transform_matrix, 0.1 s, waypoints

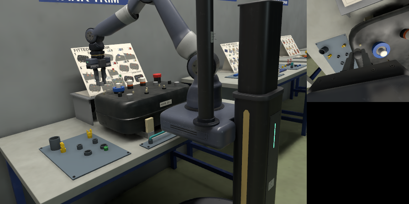R 522 210 250, 0 0 -100, 0 -100 0, 24. Base. Camera -521 791 447, 73 -64 -26, -67 -74 -7
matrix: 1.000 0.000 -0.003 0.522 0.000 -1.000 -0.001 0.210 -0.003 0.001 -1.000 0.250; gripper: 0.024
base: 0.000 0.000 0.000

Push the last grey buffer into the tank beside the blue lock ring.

matrix: 1.000 0.001 0.001 0.529 0.001 -1.000 0.000 0.199 0.001 0.000 -1.000 0.224; gripper: 0.000
